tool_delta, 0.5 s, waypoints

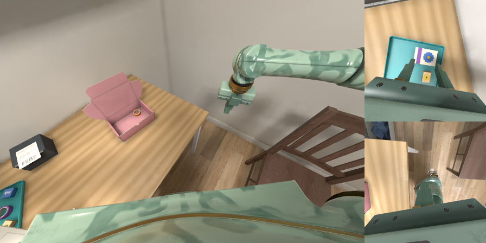R 185 393 316, 0 100 1, 96 0 -28, 0. L -805 507 -61, -34 92 -20, -49 0 87, 52. Base. Head -6 57. Camera 604, 0 83 55, 100 0 0

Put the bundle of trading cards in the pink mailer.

R500500500500500500501 L508499523500502498501 B500500500
